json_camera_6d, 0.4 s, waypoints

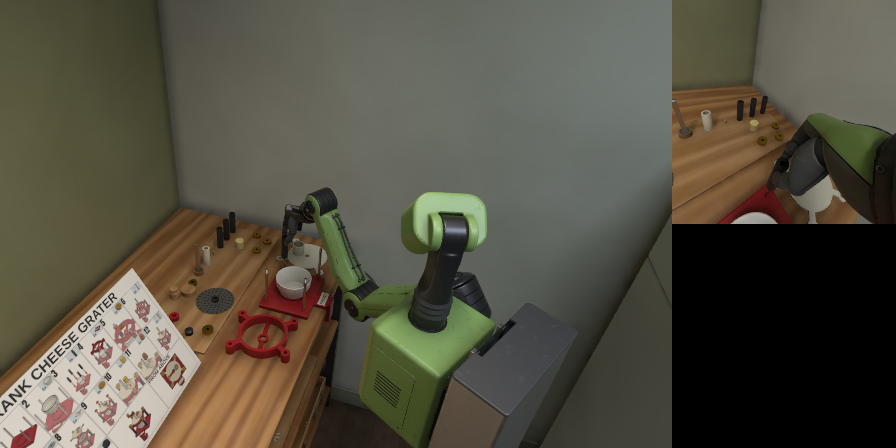R -149 43 1434, -35 82 45, -29 -55 78, 6, tips 16 31 124, 16 61 125, 7 45 63, -10 42 56. Base. Camera 1849, 9 -83 -56
{"arm": {"position": [-0.149, 0.043, 1.434], "rotation": [-0.893, -0.141, -0.428, -0.287, -0.554, 0.782], "gripper": 0.006, "thumb": [0.016, 0.031, 0.124], "index": [0.016, 0.061, 0.125], "middle": [0.007, 0.045, 0.063], "ring": [-0.010, 0.042, 0.056]}, "base": [0.000, 0.000, 0.000]}

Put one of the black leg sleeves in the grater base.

{"arm": {"position": [-0.153, 0.081, 1.460], "rotation": [-0.894, -0.140, -0.426, -0.286, -0.555, 0.781], "gripper": 0.000, "thumb": [0.016, 0.041, 0.122], "index": [0.017, 0.051, 0.122], "middle": [0.007, 0.045, 0.064], "ring": [-0.010, 0.042, 0.056]}, "base": [0.000, 0.000, 0.000]}
